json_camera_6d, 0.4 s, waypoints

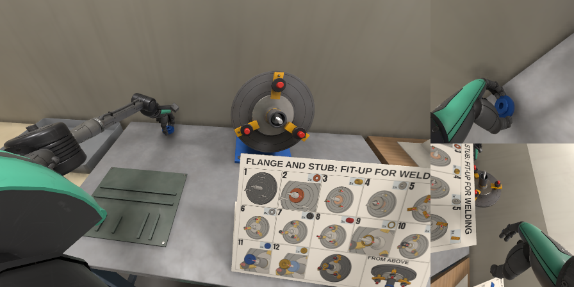R 493 0 327, 41 6 91, -62 -71 32, 62, tips 15 8 124, 24 85 126, 6 86 125, -10 40 65, -22 39 59. L -214 -67 848, 2 74 67, -14 67 -73, 47, tips 15 -18 124, 24 -79 126, 6 -82 125, -10 -41 58, -21 -41 53. Base. Head 28 40. Camera 538, -2 -74 -67
{"right": {"position": [0.493, 0.000, 0.327], "rotation": [-0.665, 0.701, 0.257, -0.624, -0.711, 0.324], "gripper": 0.062, "thumb": [0.015, 0.008, 0.124], "index": [0.024, 0.085, 0.126], "middle": [0.006, 0.086, 0.125], "ring": [-0.010, 0.040, 0.065], "little": [-0.022, 0.039, 0.059]}, "left": {"position": [-0.214, -0.067, 0.848], "rotation": [0.990, 0.078, -0.115, -0.137, 0.669, -0.731], "gripper": 0.047, "thumb": [0.015, -0.018, 0.124], "index": [0.024, -0.079, 0.126], "middle": [0.006, -0.082, 0.125], "ring": [-0.010, -0.041, 0.058], "little": [-0.021, -0.041, 0.053]}, "base": [0.000, 0.000, 0.000], "head": [0.490, 0.700]}

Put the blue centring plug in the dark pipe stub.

{"right": {"position": [0.493, 0.001, 0.326], "rotation": [-0.665, 0.701, 0.257, -0.624, -0.711, 0.324], "gripper": 0.063, "thumb": [0.015, 0.007, 0.124], "index": [0.024, 0.085, 0.125], "middle": [0.006, 0.086, 0.126], "ring": [-0.010, 0.040, 0.065], "little": [-0.021, 0.039, 0.059]}, "left": {"position": [-0.215, -0.067, 0.836], "rotation": [0.990, 0.077, -0.117, -0.138, 0.667, -0.732], "gripper": 0.032, "thumb": [0.017, -0.044, 0.118], "index": [0.022, -0.062, 0.123], "middle": [0.006, -0.071, 0.123], "ring": [-0.011, -0.042, 0.056], "little": [-0.021, -0.042, 0.051]}, "base": [0.000, 0.000, 0.000], "head": [0.490, 0.700]}
